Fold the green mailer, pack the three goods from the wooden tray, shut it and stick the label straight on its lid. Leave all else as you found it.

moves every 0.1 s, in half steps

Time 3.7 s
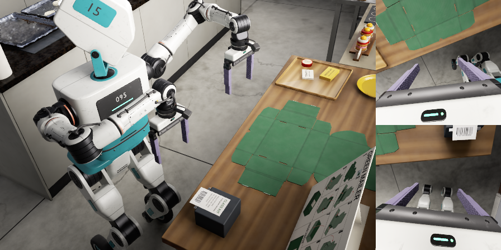C539 R467727493500600500431500428128e412669443 L535711569500600500431500428128e498656634

hold
hold
R502500498500498498500
R506502497498494498500
R511504493496492496500
R515504492497488494500
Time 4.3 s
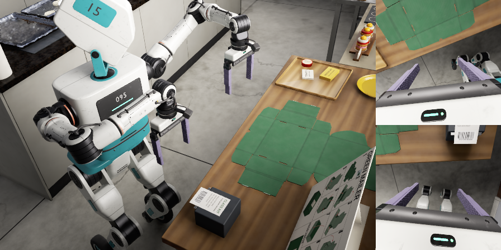C539 R469727492503600498435501424128e412669443 L535711569500600500431500428128e498656634

R519504490495484491500e496492500
R523506488493480489500e496488502
R528506485491476489500e496492500
R530504481489474487500e498496500
R534504480486470484500e496494500
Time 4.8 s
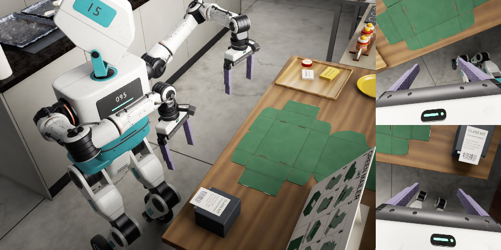C539 R477729488515599492453500412128e411668443 L535711569500600500431500428128e498656634

R537504478484464484500e494492499
R541500476482462484500e494490499
R545498475480458484500e496492500
R547496477475454485500e494494497
R547494475471450485500e494490499
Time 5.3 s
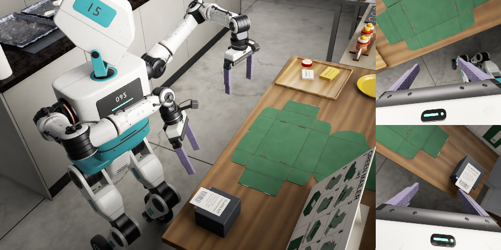C539 R489728481534592483492484402128e410666443 L535711569500600500431500428128e498656634

R549490475467448484500e492488499
R549486475464444484500e492488499
R549484477459440486500e490488499
R549480479455440487500e492490499
R548478483449438488500e492490499
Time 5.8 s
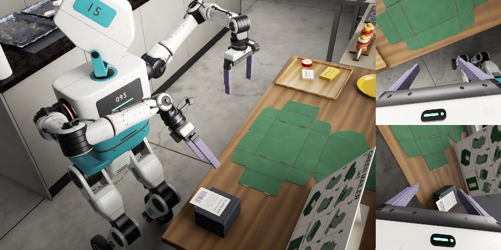C539 R502724475558578475539447424128e407663443 L535711569500600500431500428128e498656634

R545476489445434490500e492490499
R543472495441434492500e490488499
R538472498436434493500
R536474504432432495500
R531474509426432494500
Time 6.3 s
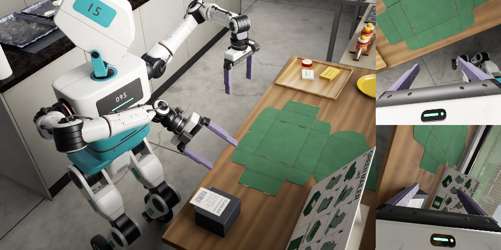C539 R514717474578558478560420503128e405659443 L535711569500600500431500428128e498656634

R524478517424432496500e488488499
R520478524422432496500e486490497
R517478532418430493500e486490497
R514472540417428489500e484488496
R514462554415424483500e482486496
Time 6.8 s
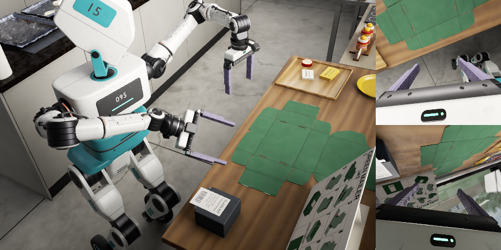C539 R519710483591540499521456588128e401655443 L535711569500600500431500428128e498656634

R511446566418420477500e478486496
R504436571424422474500e475486493
R491438567433426473500
R478448558437430473500
R465466546436432475500
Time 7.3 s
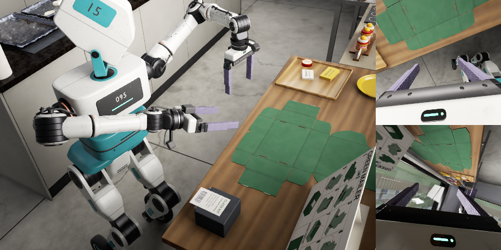C539 R516694501586531541451526583128e395651442 L535711569500600500431500428128e498656634

R456482532436436477500
R448498517434438481500
R442512500433440483500
R437524483435444487500
R435532465437448491500
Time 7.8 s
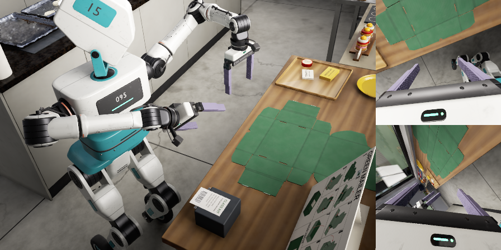C539 R501697501563552558430570514128e388649440 L535711569500600500431500428128e498656634

R435534451436450495500
R435534435440454498500
R436532421445458502500
R439526409449464509500
R442518403453470511500
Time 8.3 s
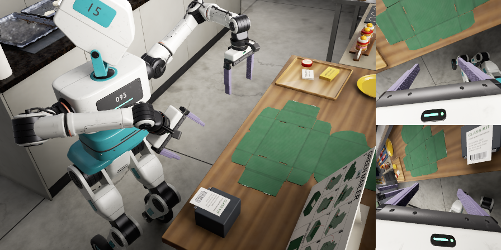C539 R483705479540581543437559449128e382647439 L535711569500600500431500428128e498656634

R442512399458476514500
R443506395464484516500e484500496
R443500397468488517500e487504495
R444494403472492517500e488502495
R445490410476494518500e490500497
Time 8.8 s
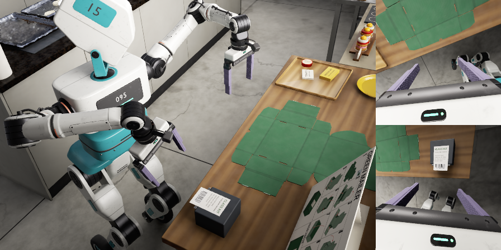C539 R467705451523595520440530426128e377647438 L535711569500600500431500428128e498656634

R445488418478496518500e492500499
R446488426482500518500e492500499
R451486436484500516500e492500497
R453488447486500515500e494500497
R459490453489502513500e494500499
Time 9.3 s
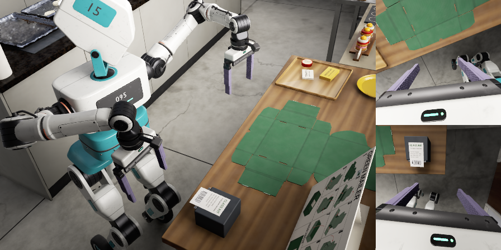C539 R453702432508600505438509422128e375648437 L535711569500600500431500428128e498656634

R464490462491502511500e496500500
R469490471495500512500e498500500
R476492477495500508500
R484496484495500506500
R491498491
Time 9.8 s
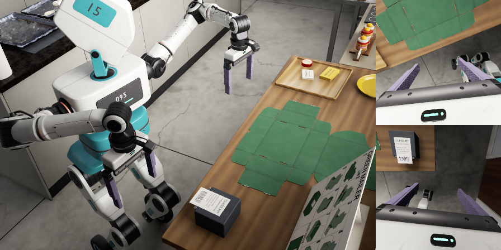C539 R446699426500600500437500422128e373648437 L535711569500600500431500428128e498656634

R498498498
hold
hold
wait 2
L502500496498500500500
L503502490492502499500
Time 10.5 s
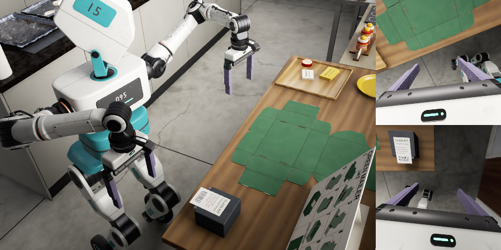C539 R446699425500600500437500422128e373648437 L535711569500600499431499428128e498656634

L506504483486502498500
L509506477482504498500e498518514
L511504469478504498500e498520516
L512502459472506495500e500530518
L513500451466506494500e502538518
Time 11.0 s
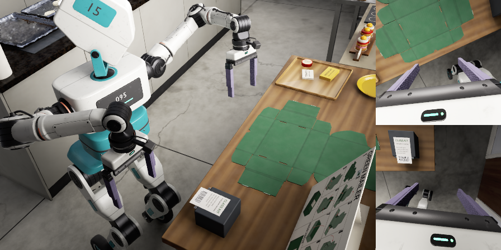C539 R446699425500600500437500422128e373648437 L538712560503597477427486433128e498662638

L514494441462508494500e504546521
L515488431457510491500e506554519
L517478421453510489500e506560517
L515466413449510488500e511564509
L512452407445512486500e513572505
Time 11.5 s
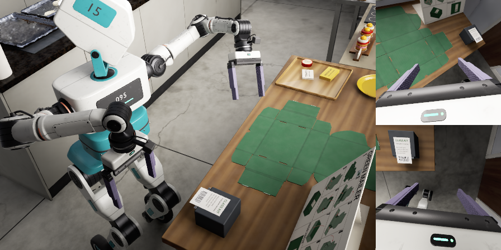C539 R446699425500600500437500422128e373648437 L542706539506577437419467451128e500676642

L507436400441512484500e519576496
L499416395437512483500
L493398397433514483500e527578477
L485380398430514480500e532586461
L474362403430512476500e536570448
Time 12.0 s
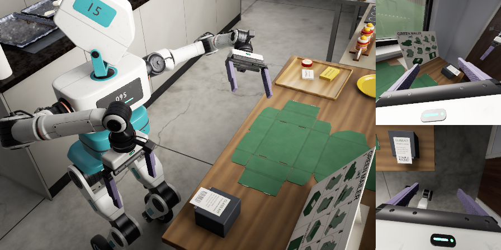C539 R446699426500600500437500422128e373648437 L540679511505525403409462486128e507697637

L473356417435508467500e534552443
L483368436444498442500e527528451
L502402462463482416500e515502475
L514438485482470402500e504482498
L516458502493466397500e497474514
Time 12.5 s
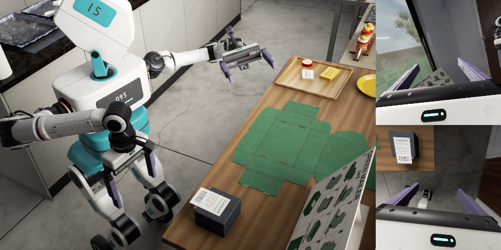C539 R446699425500600500437500422128e373648437 L539651499514483403406528481128e513702626

L509464509497466395500e492472521
L495468512501468394500e489470523
L478470514502470392500e487474525
L462472514500474391500e487480523
L449476511500478391500e492482517
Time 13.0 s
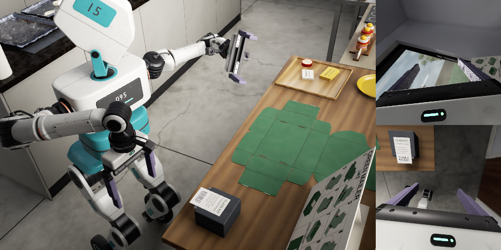C539 R446699425500600500437500422128e373648437 L533642502513465407485592463128e510695632

L435480505498484391500
L420480497489490392500
L407480488483498394500e519502476
L394486476477508393500e531498455
L379498469475516393500e539490438
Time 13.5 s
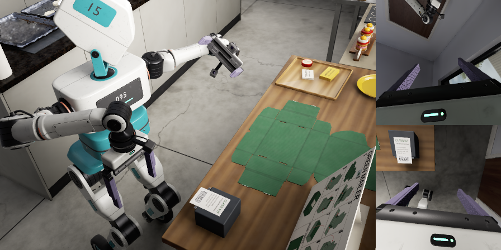C539 R446699426500600500437500422128e373647437 L507637499472456415570552451128e513693628

Re500502500 L371524464475520393500e538482430
L373552466477522393500e532474427
L382580471479524395500e526466430
L400604479483528398500e519458436
L423620486489530400500e513450437
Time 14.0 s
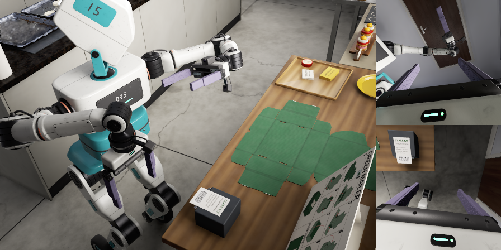C539 R446699425500600500437500422128e373648437 L476658491425495434563463431128e521685609

L451628491494532403500e506442440
L480630500498534405500e500438444
L509626507502534410500e495440449
L535614516507532416500e489436457
L554598522512530423500e484438462
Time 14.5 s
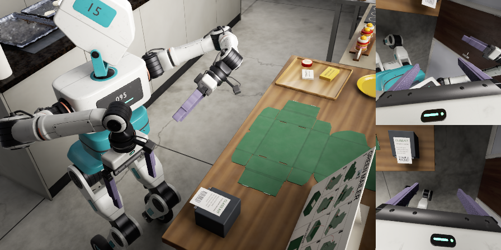C539 R446699425500600500437500422128e373648437 L476692493432561460491439421128e521669594

L570580526516528427500e482442464
L579560529517524433500e479444468
L583538531519522440500e477446473
L581520533520518446500e475450475
L575504528519514454500e474456477
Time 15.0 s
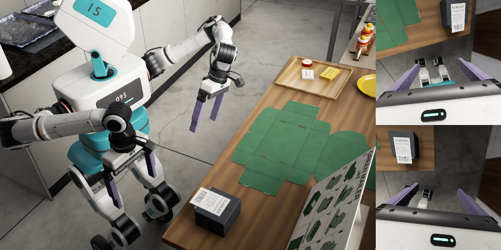C539 R446699425500600500437500422128e373648437 L499704501472595485446472421128e515654586

L566492525518510460500e476462479
L554486522516508467500e478466482
L542484519513506473500
L533484516510504479500
L523486511507502487500
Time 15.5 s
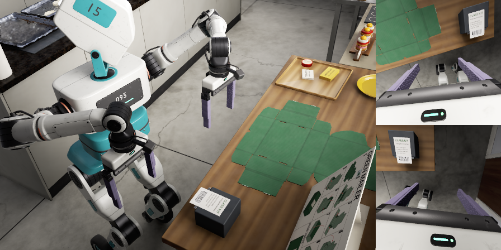C539 R446699425500600500437500422128e373648437 L511700506498600498437497423128e510646581

L512494505505500492500
L504498500
hold
L500500500
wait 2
B500500503
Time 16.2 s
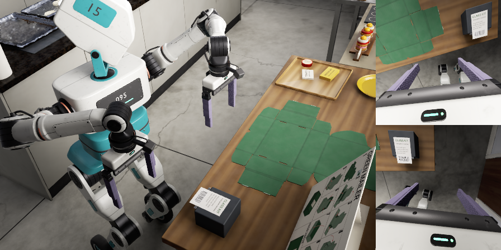C539 R446699425500600500437500422128e373648437 L512699507500600500437500422128e509645581

B500500510
B500500517
B500500524
B500500531
R502500500 B500500539
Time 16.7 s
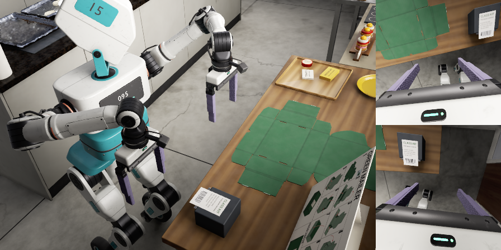C539 R455699430500600500443500418128e382648435 L515699516500600500443500418128e507645589

L502500502 B500500545
R502500502 B500500551
L500500502 B500500556
B500500561
B500500566
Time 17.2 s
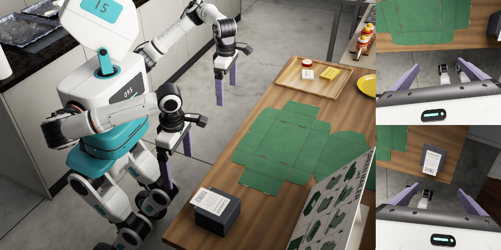C539 R480699444500600500461500408128e407648435 L521699541500600500461500408128e497646611

B500500570
B500500573
B500500576
B500500579
R500500502 L500500502 B500500580
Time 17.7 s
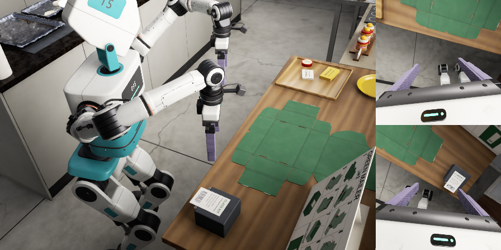C539 R507699473500600500489500401128e440648443 L519699577500600500489500401128e476646638

B500500581
B500500581
B500500581
B500500580
B500500578
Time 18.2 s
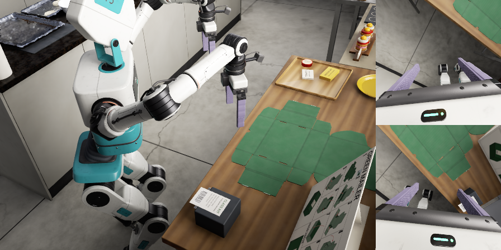C539 R526699512500600500521500402128e472648462 L505699614500600500520500402128e445646658

B500500575
B500500572
B500500569
B500500565
B500500560
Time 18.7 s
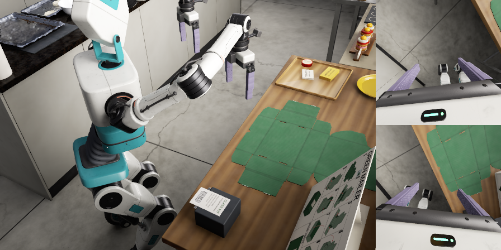C539 R533699549500600500547500412128e494648486 L484699642500600500546500411128e414646668

L500500498 B500500554
R502500498 B500500549
B500500543
R500500498 L502500500 B500500536
B500500529
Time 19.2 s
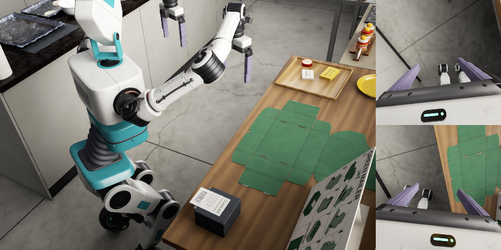C539 R531699573500600500562500421128e504648505 L466699656500600500562500421128e394646669

B500500522
L500500498 B500500515
R500500498 L502500498 B500500508
B502500503
B510500500
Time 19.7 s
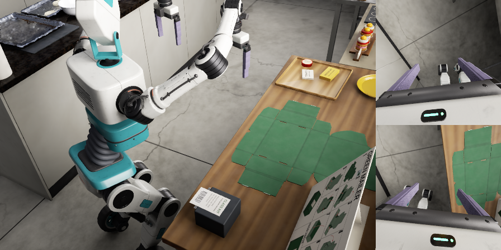C539 R530699580500600500566500425128e507648510 L461699659500600500566500425128e388646669

B521500499
B532500500
B541500500
B549500500
B556500500
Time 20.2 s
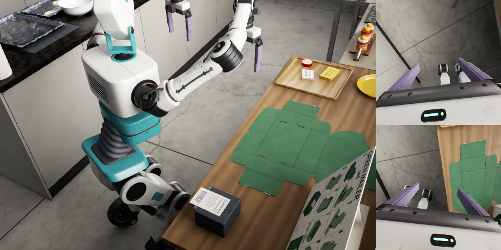C539 R545699591501600500566500425128e522648521 L476699670500600500566500424128e403646680

B561500501
B564500501
B565500500
B564500500
B562500500
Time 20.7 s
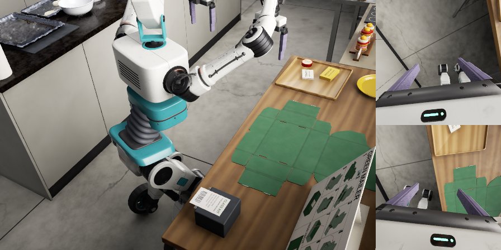C539 R574699613500600500566500425128e550648543 L505699692500600500566500425128e432646701

B558500500
B551500500
B544500500
B535500500
B525500500
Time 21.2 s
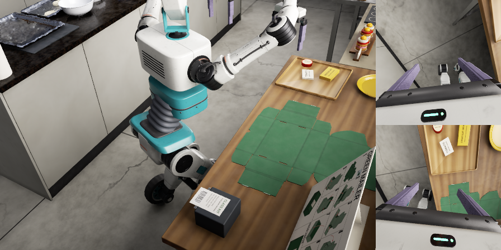C539 R596699629500600500566500425128e572648559 L527700708500600500566500425128e454646717

B515500500
hold
B500500495
B500500487
B502500478
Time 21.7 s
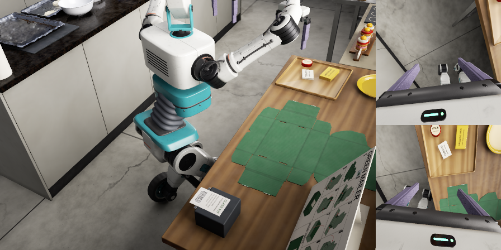C539 R599699629500600500564500424128e574648559 L532699709500600500564500423128e459646720

B504500470
R502500498 B505500463
R500500498500502500500 L500500498 B506500456
R500500498 L502500498 B507500449
B507500443
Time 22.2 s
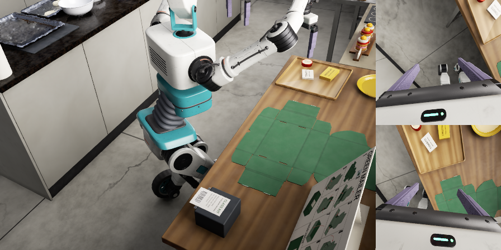C539 R604699609500600500551500414128e569648544 L550699699500600500552500414128e479646721

B507499438
B508499433
R500500498 B508500428
L500500498500502500500 B508500425
B509499423
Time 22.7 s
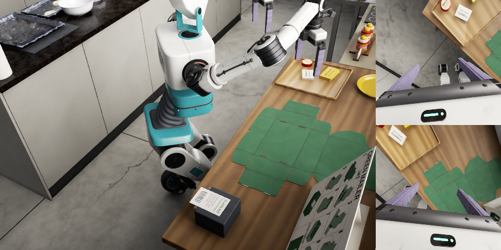C539 R604699574500600500527500404128e553648521 L576699675500600500527500404128e514646715

B509499421
B509499420
B509499420
B509500420
B509500422
